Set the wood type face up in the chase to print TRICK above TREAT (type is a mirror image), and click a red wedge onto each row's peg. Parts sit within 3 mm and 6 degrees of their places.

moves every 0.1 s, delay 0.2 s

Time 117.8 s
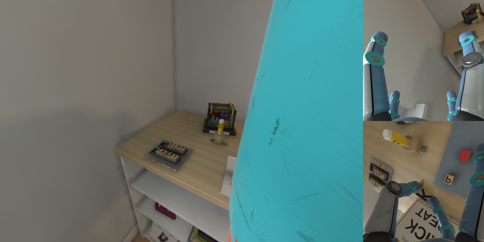C526 R569552354456580540545559433022t500484623i589500614m500520624r408500612e612522265 L393491207517507598598489484126t500573623i573500623m500427623r427500623e433531124 E441525

R446497513518472508500e485521526
R446499513517472503500e488518535
R445501513515473498500e494509545
R445502513513475492500
R446504513512475485500
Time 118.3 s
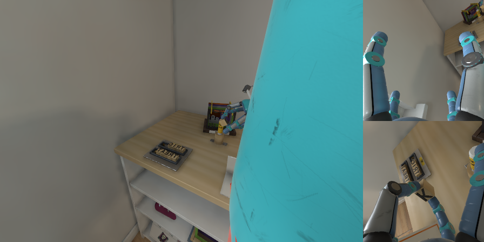C526 R540549360425558532557581485022t500484623i589500614m500520624r408500612e605532275 L393491207516507598598489484126t500573623i573500623m500427623r427500623e433531124 E441525

R446507513512475479500
R447510513511475474500
R450512512510475472500e467486577
R455514511508476471500e457484572
R459518509506476470500e448482565
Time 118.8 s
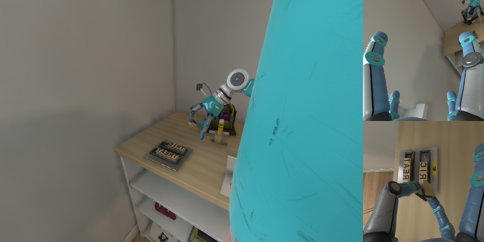C526 R510554366439578512577555533022t500484623i589500614m500520624r408500612e598530310 L393491207516507598598489484126t500573623i573500623m500427623r427500623e433531124 E441525

R462521509504475470500e439483555
R464523509501475471500e432487543
R467523508499476475500
R470522506498477479500
R477520504497480485500
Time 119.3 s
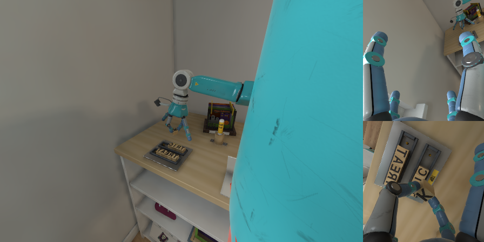C526 R490567370485599501569510572022t500484623i589500614m500520624r408500612e568522342 L393491207516508598598489484126t500573623i573500623m500427623r427500623e433531124 E441525

R486518502497485491500
R493513501498490495500
hold
hold
Rt500503499m500493497r501500500
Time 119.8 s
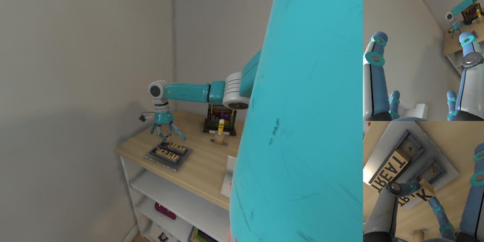C526 R481577372507600496546500589022t500484623i589500614m500520624r408500612e545520347 L393491207516507598598489484126t500573623i573500623m500427623r427500623e433531124 E441525

hold
R501501499502500501500
R502505499504500501500
R502510499503501501500
R501512499
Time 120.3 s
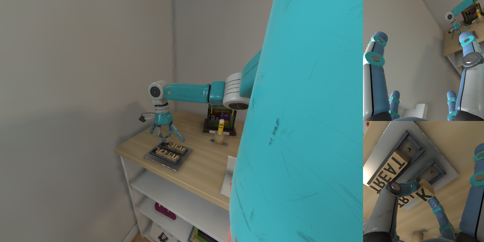C526 R481578372506600498546499589022t500483624i589500614m500519623r412500615e545520347 L393491207517507598598489484126t500573623i573500623m500427623r427500623e433531124 E441525

R501513499
R500511500
R500507500
R501504499
R502502499
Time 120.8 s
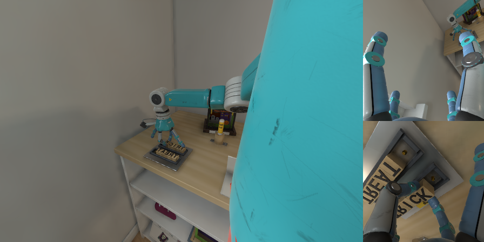C526 R481585372506600500547498588022t500483624i589500614m500519623r412500616e545522346 L393491207517507598598489484126t500573623i573500623m500427623r427500623e433531124 E441525

R503500498
R502499499
hold
hold
hold
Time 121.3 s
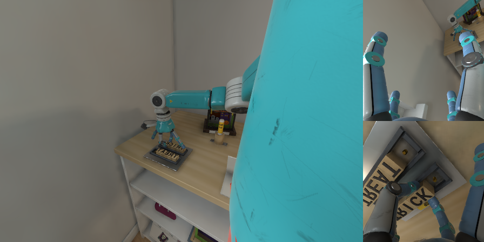C526 R482586371506600500547498588022t500483624i589500614m500519623r412500616e546523345 L393491207517507598598489484126t500573623i573500623m500427623r427500623e433531124 E441525

Rt500502499m500497499r498500499
Rt500499500m500499500r499500500
Rt500498500m500502500
R501497500t500497500m500503500
R502486499t500496500m500504500e504499501
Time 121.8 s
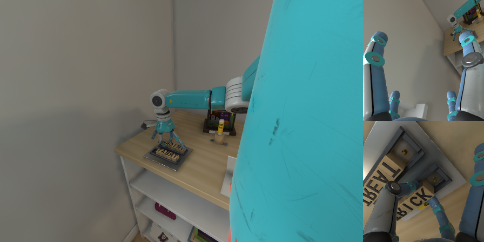C526 R482586371506600500547498588024t500482624i589500614m500519623r412500615e546523345 L393491207517507598598489484126t500573623i573500623m500427623r427500623e433531124 E441525

R504473499500500502500t500494500i502500499m500505500r497500498e511495503
R514464499502500509500i505500497m500503500r495500496e534491503
R526460499504499517500i505500496r496500497e558489499
R535462499506498524500i504500496r496500497e576484492
R537466498507498527500i503500497
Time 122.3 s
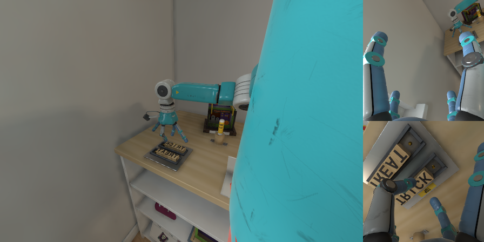C526 R486574371497600502547500588035t500476624i592500612m500524623r411500615e553521346 L393491207517507598598489484126t500573623i573500623m500427623r427500623e433531124 E441525

R538470496508497528500i503500497r496500497e577495464
R540473495509497529500i506500495r496500497e568513444
R546477497510499528500e561517431
R553481498513500526500i503500497r497500497e553510426
R556485498515501522500i502500498e544504426
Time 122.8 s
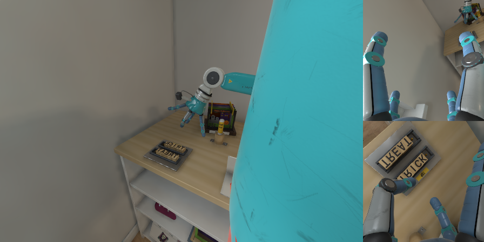C526 R505557370448584514541510591036t500475624i594500611m500524623r406500611e592517332 L393491207517507598598489484126t500573623i573500623m500427623r427500623e433531124 E441525

R557489498516502516500
R558492498516503509500i502500498
R558494498515505501500i503500497
R557496497512506493500
R556497497508505485500e512485469
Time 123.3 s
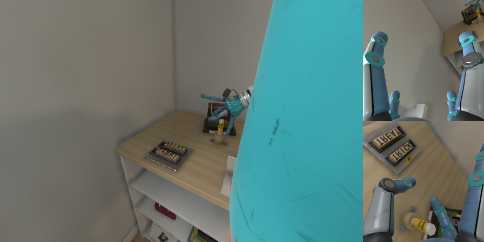C526 R535549370428559536542496591036t500475624i594500610m500524623r404500609e614518296 L393491207517507598598489484126t500573623i573500623m500427623r427500623e433531124 E441525

R555499498503505479500i502500498e505493478
R554501498497505474500e501500489
R553506499491504471500e499501504
R552512499485503469500e498501518
R547521500480501470500e498498531
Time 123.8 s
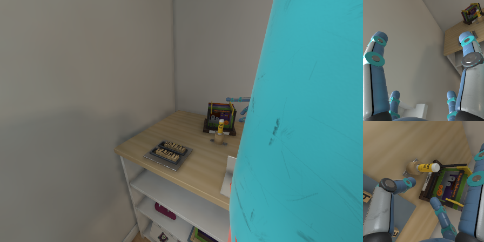C526 R565549369456577545544474586036t500475624i594500611m500524623r404500608e620513281 L393491207517507598598489484126t500573623i573500623m500427623r427500623e433531124 E441525

R536532501476500474500i502500498e499493542
R523539502476500479500e496492546
R511539502479500484500e490498542
R503534501484499489500i502500498
R500526500490499494500
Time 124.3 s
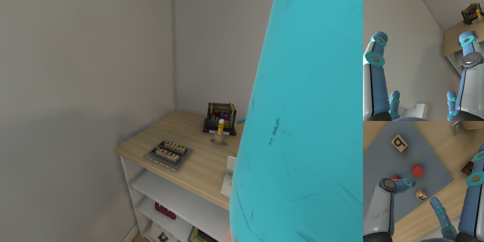C526 R586566369499599511534490593036t500475624i593500612m500524623r404500608e619511297 L393491207517507598598489484126t500573623i573500623m500427623r427500623e433531124 E441525

R500517500495500497500
R500507500498500499500i502500498
Ri504500496
hold
hold
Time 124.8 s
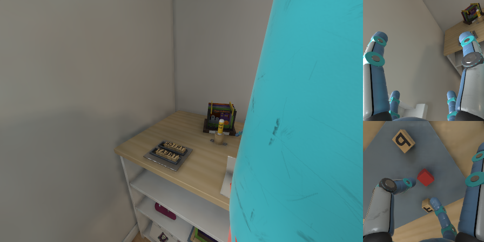C526 R586577369507600497533500594036t500475624i592500613m500524623r404500608e614513307 L393491207517507598598489484126t500573623i573500623m500427623r427500623e433531124 E441525

R498506500
R497513500
R497516500500500499500
R499516501
R500514500e495509499
R500510499
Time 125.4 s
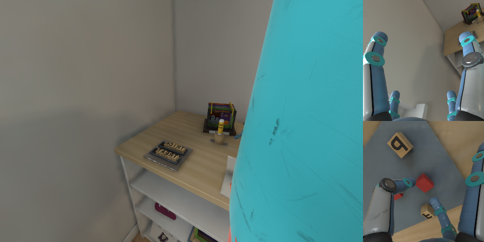C526 R585581369507600497533500594036t500475624i592500612m500524623r404500608e613515307 L393491207517507598598489484126t500573623i573500623m500427623r427500623e433531124 E441525

R500505500
hold
hold
hold
Rt500506500m500494500
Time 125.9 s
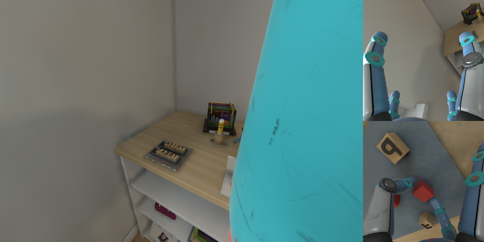C526 R585586369508600498533500594036t500475624i592500612m500524623r404500608e611517307 L393491207517507598598489484126t500573623i573500623m500427623r427500623e433531124 E441525

hold
Rt500507500
Rt500507499m500494499
Rt500506500m500494500
Rt500503499m500496499
Rt500503498i502500498m500494497r503500503
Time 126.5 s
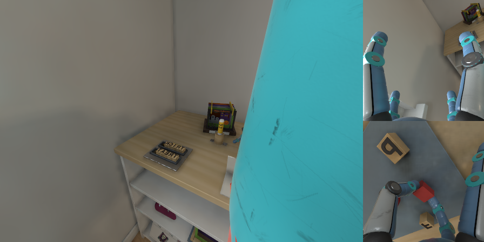C526 R585586369508600498533500594023t500483624i592500612m500519624r404500608e611517307 L393491207517507598598489484126t500573623i573500623m500427623r427500623e433531124 E441525

Ri501500499m500495497r504500503
R500492500r505500504
R499480500i501500499r504500503
R500467500504500502500r504500503
R500458499509501506500e514489481
R499453498514501510500e515492469
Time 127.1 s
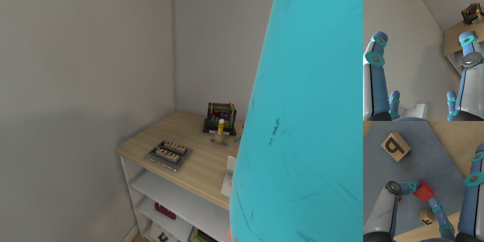C526 R585582369508600498533500594022t500483624i590500614m500518623r409500612e612515307 L393491207517507598598489484126t500573623i573500623m500427623r427500623e433531124 E441525

R497450498519501513500e514495461
R491449499522500517500e510500457
R481452499522500520500e502508459
R471458501520500523500e494517467
R461467502517499526500
